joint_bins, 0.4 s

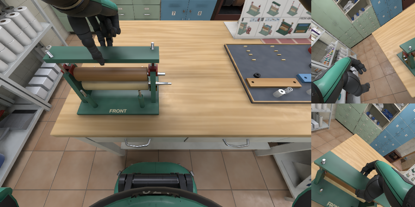R joints 124 4 -85 100 74 -96 94, 442 132 195, 0 0 -100, 100 1 0, 46, tips 15 14 124, 24 75 125, 6 75 125, -10 42 56, -22 42 51. L joints 109 111 -54 123 97 -91 23, 358 449 278, 0 1 -100, -99 -17 0, 35, tips 15 -22 124, 24 -72 125, 6 -72 125, -10 -40 66, -21 -40 59. Torso joints 158. Base. Head 0 46. Camera 179 0 380, 50 0 -86, 0 -100 0

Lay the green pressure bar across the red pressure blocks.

123 129 119 134 122 135 135 82 127 128 128 128 128 128 128 128 128 128 129 128 128 128 128 128 128 128 128 128 128 128 93 128 128 128 128 128 128 128 128 128 128 128 128 128 128 128 128 128 128 128 128 128
